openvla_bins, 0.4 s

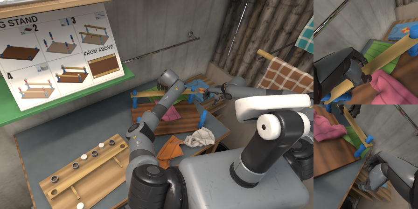R 322 -21 1250, -7 70 71, -63 -59 51, 46, tips 17 16 123, 26 78 124, 6 78 124, -15 78 121. L 49 -72 1215, -6 70 72, 15 71 -68, 30, tips 16 -23 123, 26 -70 125, 6 -70 125, -15 -70 121. Base. Camera 1730, 7 -70 -71

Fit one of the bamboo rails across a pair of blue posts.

128 128 128 128 128 128 122 128 128 128 128 128 128 128 128 128 128 128 128 128 132 133 128 128 128 41 128 128 128 128 128 128 128 128 128 128 128 128 128 128 128
